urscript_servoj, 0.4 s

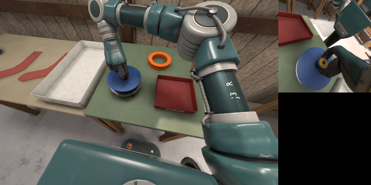R joints 106 -10 -97 64 134 -114 -132, 411 154 965, 1 1 -100, -86 -51 -1, 37, tips 16 21 124, 24 74 125, 5 72 124, -10 43 56, -22 42 51. Torso joints 582. Base. Camera 121 15 1288, 51 11 -85, 20 -98 0
servoj([1.8438, -0.1828, -1.7009, 1.1230, 2.3475, -1.9811, -2.3072])
rq_move(158)
set_thumb([0.016, 0.021, 0.124])
set_index([0.024, 0.074, 0.125])
set_middle([0.005, 0.072, 0.124])
set_ring([-0.010, 0.043, 0.056])
set_little([-0.022, 0.042, 0.051])
set_torso([0.582])
set_base([0.000, 0.000, 0.0000])

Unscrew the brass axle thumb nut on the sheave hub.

servoj([1.7851, 0.0739, -1.6250, 1.3379, 2.4257, -1.5446, -1.5275])
rq_move(135)
set_thumb([0.016, 0.017, 0.124])
set_index([0.023, 0.077, 0.125])
set_middle([0.006, 0.077, 0.125])
set_ring([-0.010, 0.040, 0.062])
set_little([-0.021, 0.040, 0.057])
set_base([0.000, 0.000, -0.0004])
